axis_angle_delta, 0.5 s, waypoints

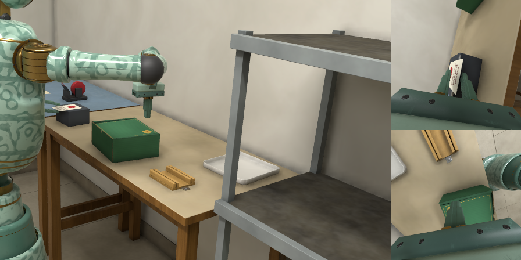R 496 -218 989, 0 0 -100, -96 27 0, 0. L 451 366 879, 87 -46 -19, -21 0 -98, 24. Base. Camera -592 -1500 1472, 69 65 -30, 70 -71 8

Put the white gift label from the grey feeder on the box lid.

right position: 0.0 0.0 0.0
left position: -0.1 0.0 -0.1; rotation: 0.49 0.76 0.42 0.1; gripper: 0.0
base: 0.0 0.0 0.0
